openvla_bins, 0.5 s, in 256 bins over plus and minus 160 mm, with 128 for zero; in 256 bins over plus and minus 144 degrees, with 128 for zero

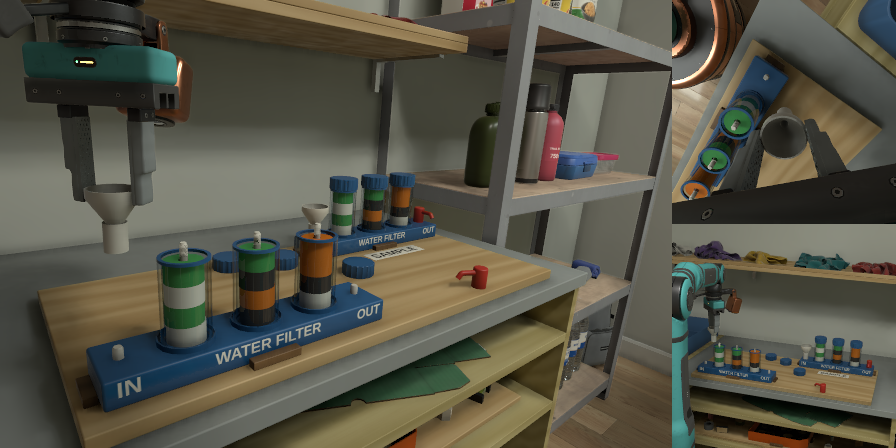R -203 -32 401, -5 97 25, -99 -7 8, 44. Camera 267, 5 -97 -25

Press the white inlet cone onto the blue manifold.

132 182 123 128 132 129 93
